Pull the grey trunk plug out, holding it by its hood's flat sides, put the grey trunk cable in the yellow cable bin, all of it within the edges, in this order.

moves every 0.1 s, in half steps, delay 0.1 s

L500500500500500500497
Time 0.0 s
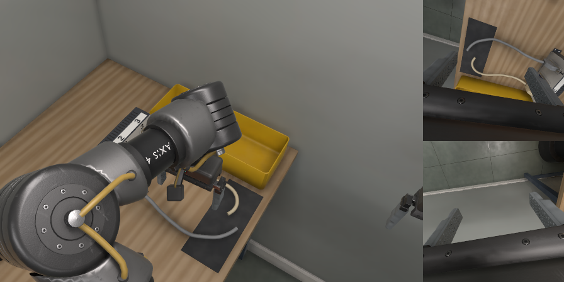C553 R609664322500600500410500544110e639585262 L499666344500600500410500544110e468584289

L496504503499504502500
L490512506498510508493
L483520512496518513500
L479526516496526518495
L477530520495530520500
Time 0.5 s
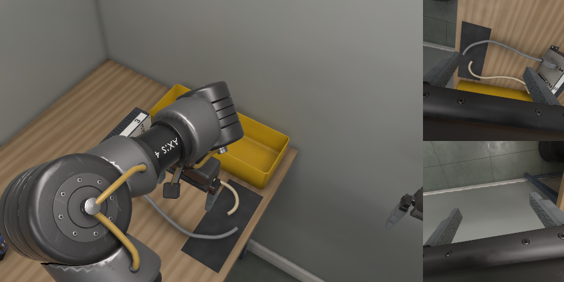C553 R609664322500600500410500544110e639585262 L496670346492600498416495554098e473583293

L475532519494532521496
L473530518494532521500
L472530520496532522496e522514537
L472528520496532522500e517518537
L475530519494532521496
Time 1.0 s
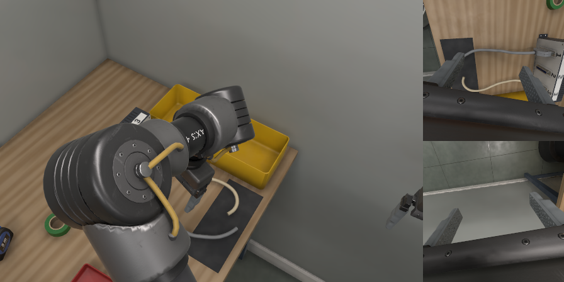C553 R609664322500600500410500544110e639585262 L489678351473596498436484575090e480585303

L475528519494532521500
L477526520494532521496
L478524518496532522500
L477526520496532522496e522514529
L475528519495532520500e517520529
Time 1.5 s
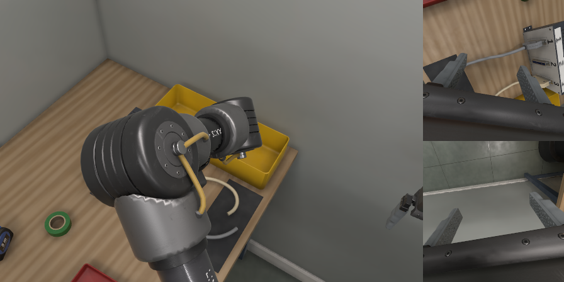C553 R609664322500600500410500544110e639585262 L483684356455589503463479590078e488587311

L476526522495532520496e518518527
L477526520494532521500e522516527
L480524519496532522495e517520529
L479524521496532522500e514524527
L479524521494532521496e514524527
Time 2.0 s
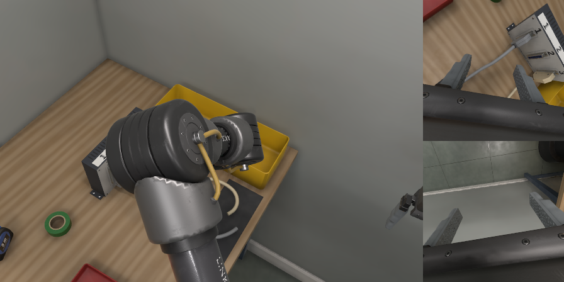C553 R609664322500600500410500544110e639585262 L477691361442580513493479598069e492592318

L476526522494532521500e509528527
L478526522494532521496e498534526
L478528522496532522500e497538525
L478528522496532522495
L480528523496534522500
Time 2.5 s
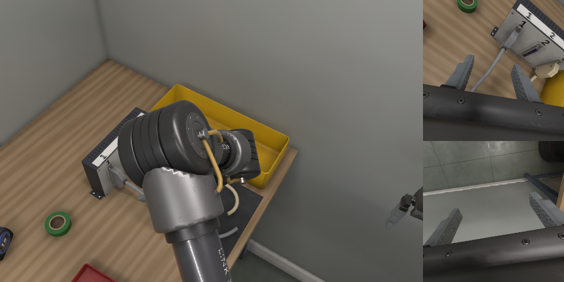C553 R609664322500600500410500544110e639585262 L471698367433569526524487596056e493600324

L480528523495532520496
L480528523495532520500
L478528522495530520500e497536519
L481524520496526518500e492536516
L486518515498518513500
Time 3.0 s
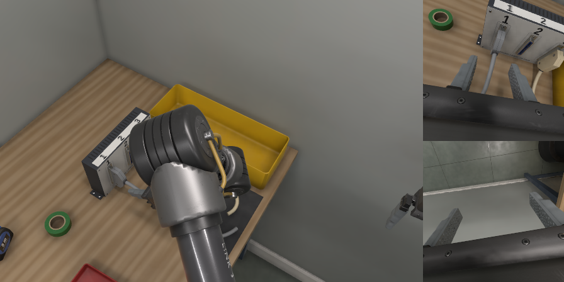C553 R609664322500600500410500544110e639585262 L466705372431559541550498587052e494609329

L493510510498512508500
L498502504498506504497
hold
L501498498501500498497
hold
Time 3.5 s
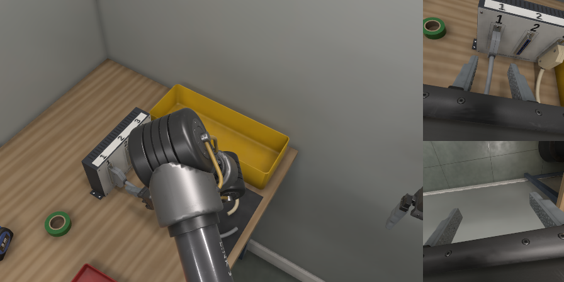C553 R609664322500600500410500544110e639585262 L465706374431557544554501584049e493610330

hold
hold
hold
L485510508500498500500
L469522518500496500497
L454536526
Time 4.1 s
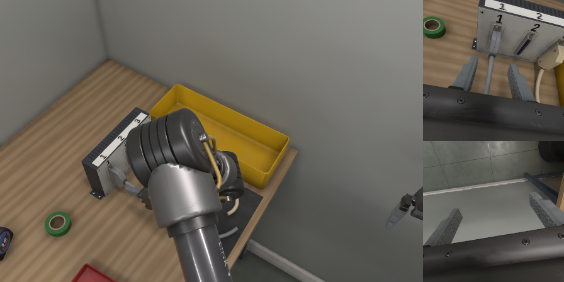C553 R609664322500600500410500544110e639585262 L464707375431558544554500584049e491612330

L446540532500496500500
L450538529
L459530524
L469524518502500501500
L475518514
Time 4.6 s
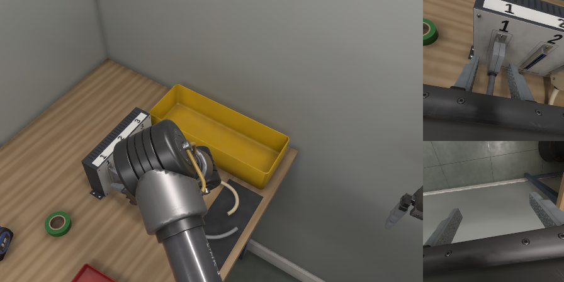C553 R609664322500600500410500544110e639585262 L453716381430558542551500586046e487619331

L487510509
hold
hold
L501498498500500500460
L501500498500500500460
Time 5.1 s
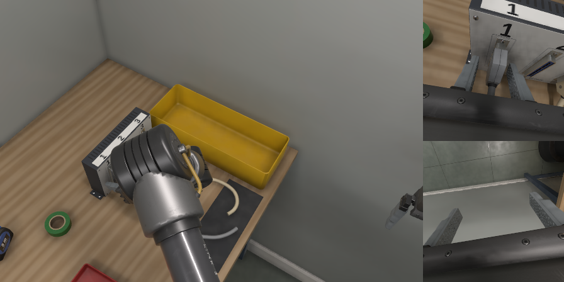C553 R609664322500600500410500544110e639585262 L449718383430557542551500586046e485622331

L500500500500500500460
L500500500500500500471
hold
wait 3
L504500496499500497500
L511498492497500496500
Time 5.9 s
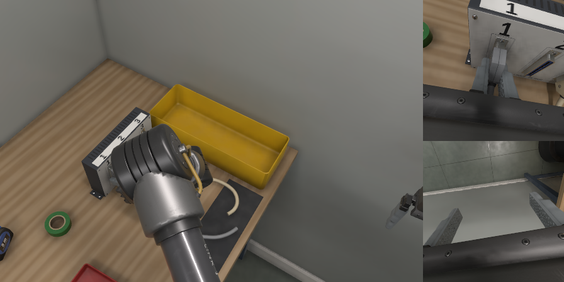C553 R609664322500600500410500544110e639585262 L450718383430557542551500586015e485622331

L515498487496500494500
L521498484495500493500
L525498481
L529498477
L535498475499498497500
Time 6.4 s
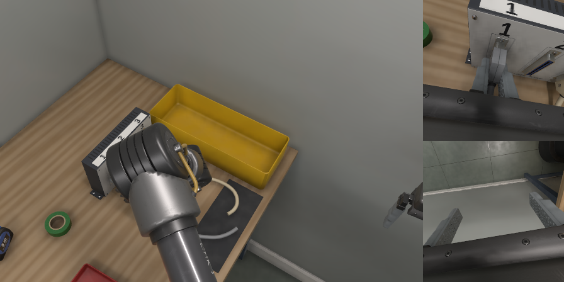C553 R608664322500600500410500544110e639585262 L450718383431559542552500585015e485621331

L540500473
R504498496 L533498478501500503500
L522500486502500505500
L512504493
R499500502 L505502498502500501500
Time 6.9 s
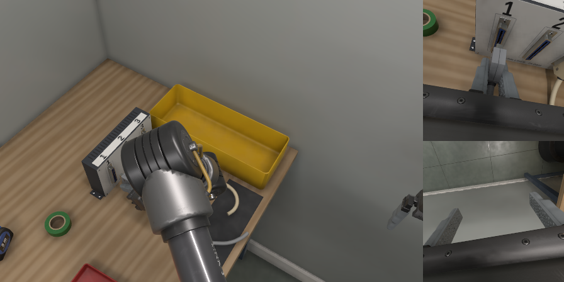C553 R609664322500600500410500544110e639585262 L458718378430558542552500586017e491621333

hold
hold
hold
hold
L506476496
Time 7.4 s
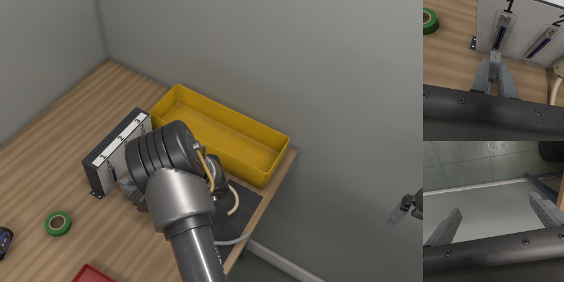C553 R609664322500600500410500544110e639585262 L458718378430557542552500586015e490621333

L517450493504502497500
L532430494512508490500
L543432494517514484500
L548442497523518480500
R498500499 L548458502525520477500
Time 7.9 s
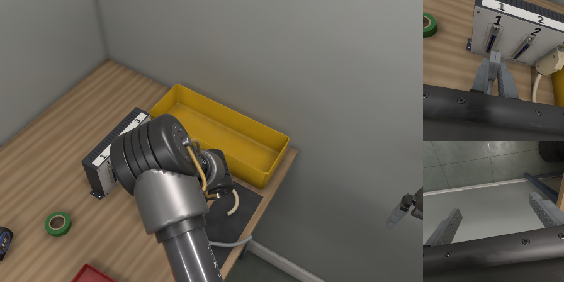C553 R609664322500600500410500544110e639585262 L465706377438559552557489581015e484609325

L549466504525522477500
L550464507527522478500
L551462505528522476500
L552460508528522476500e415514438
L551458510526522475500e407534432
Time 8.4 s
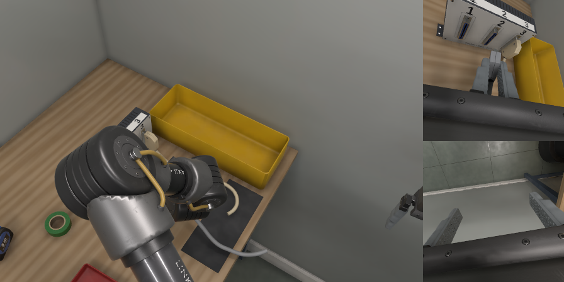C553 R609664322500600500410500544110e639585262 L476697378458555572565462566015e471606315

L549458513525522477500e399554425
L552454517527522478500e396580422
L555450520528522476500e408592425
R500500500 L563442531528524476500e430592443
L563436544529522478500e457574465
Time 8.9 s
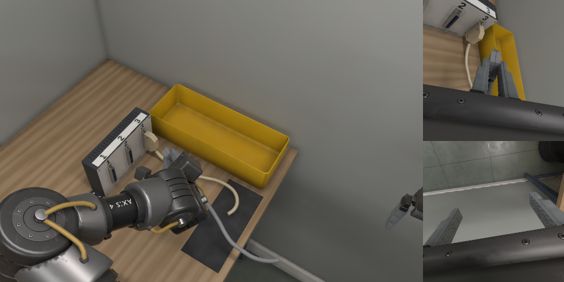C553 R609664322500600500410500544110e639585262 L490685382486541590564434540015e444625294

L556434559523518485500
L548438570516512490500e494598517
L530448571508506497500e505668536
L509468558502500501500e528692543
L501478547498496504500e548654553
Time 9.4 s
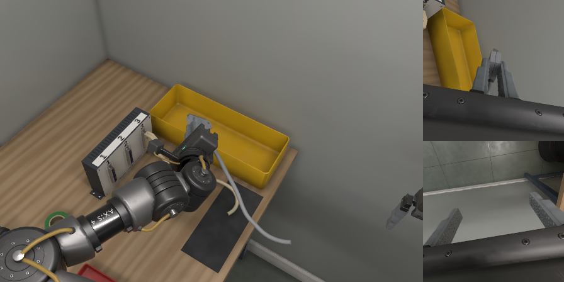C553 R609664322500600500410500544110e639585261 L501672396500529596561424523015e442646297

L501482543496494504500e557598557
L506480543495494506500e560566559
L498480559492490512500e576552571
L487482581485486517500e592530588
L481484593480482522500
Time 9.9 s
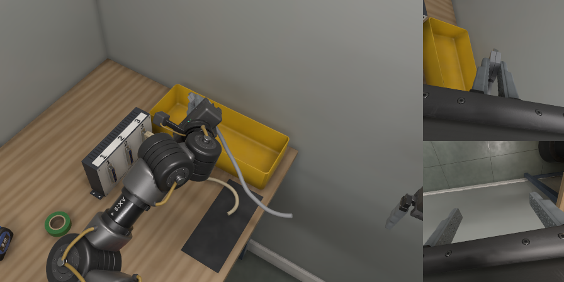C553 R609664321500600500410500544110e639585262 L500666411492533594565430530015e461674316

L475484590477478524500
L474488581476476526500
L471490573476476526500
L468494569478478527500
L465496567478478527500
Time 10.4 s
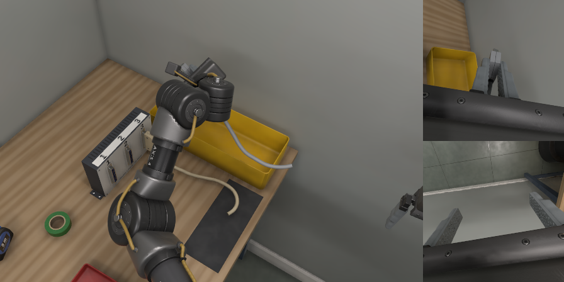C553 R609664322500600500410500544110e639585261 L495663432468547582570453554015e482663333

L463500566477478524500
L464498563477478524500
L469496549482480522500
L476494535489484517500
L481496520495490511500
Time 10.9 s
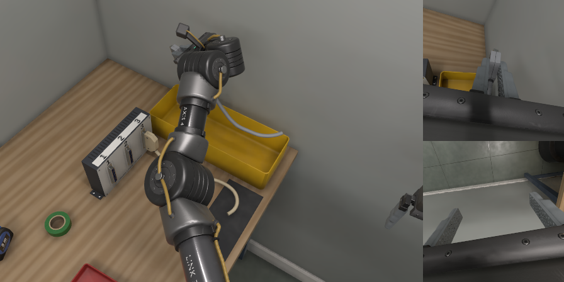C553 R609664322500600500410500544110e639585261 L487663447446553565566479572015e501647341

hold
hold
hold
hold
hold
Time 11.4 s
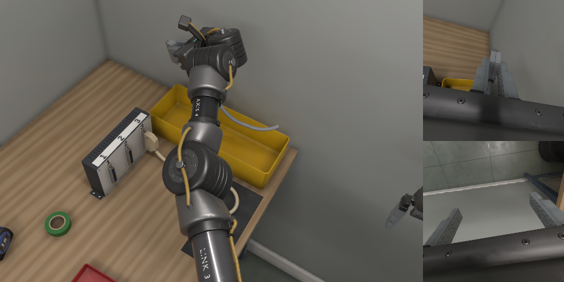C553 R609664322500600500410500544110e639585261 L485662449442552563565482574015e503645341

hold
hold
hold
hold
L500500500498500499500
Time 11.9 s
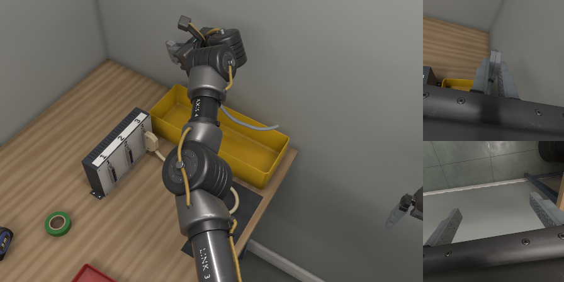C553 R609664322500600500410500544110e639585261 L485662449442552563565482574015e503645341

hold
hold
L503518499
L503544499
L502574501
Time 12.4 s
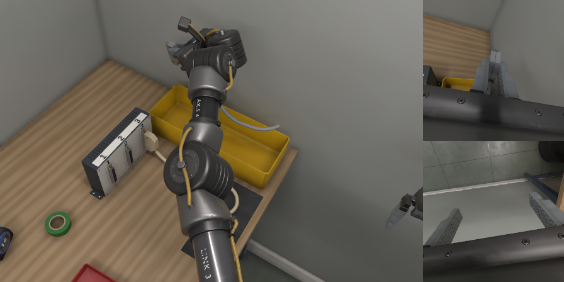C553 R609664322500600500410500544110e639585261 L486666449442552562565483574015e503647341

L502590501
L502600501
L504602502
L503600499
L503594499
